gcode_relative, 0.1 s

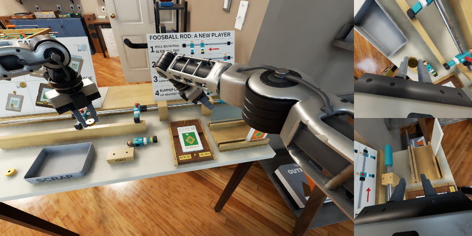R 569 -47 144, 21 -66 -72, -95 -31 2, 40. L 416 333 147, 1 0 -100, 81 -58 0, 24. Base. Head 7 42. Camera 123 11 461, 73 10 -67, 13 -99 0

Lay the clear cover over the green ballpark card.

T1 G91 G1 X1.1 Y-2.9 Z-3.9
T2 G91 G1 X0.0 Y0.0 Z0.0 A0.0 B0.0 C0.0 S13.0
